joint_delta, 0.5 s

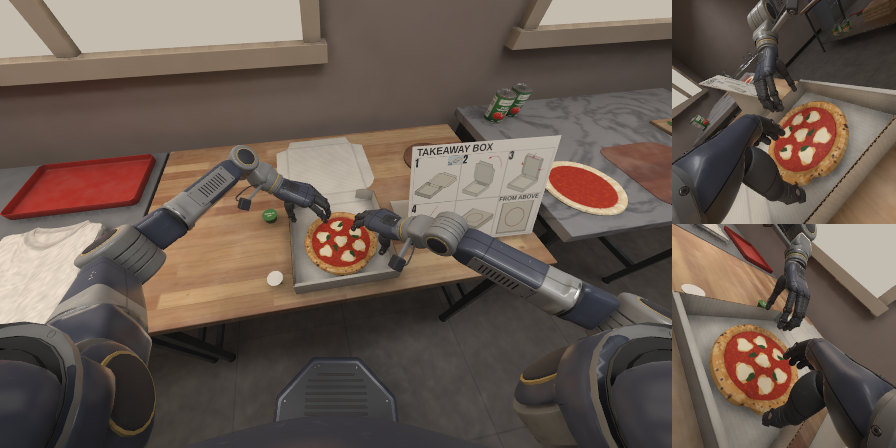R joints 64 59 -105 108 52 -37 5, 463 -91 85, 16 15 -97, 67 71 22, 85, tips 15 -3 124, 21 98 125, 4 95 126, -13 96 123, -27 97 106. L joints 32 64 -78 57 111 -75 -84, 532 79 89, -2 -22 -98, 15 96 -22, 86, tips 15 4 124, 21 -97 126, 4 -98 126, -13 -97 122, -28 -98 106. Torso joints 597. Base. Head 0 54. Camera 106 0 649, 59 0 -81, 0 -100 0

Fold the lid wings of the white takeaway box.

R347408689392226409739511t500491499i500507498m500511500r500511499l499507496 L555499529558478664657510t500508499i500491499m500491500r501490499l500493496 B500500500
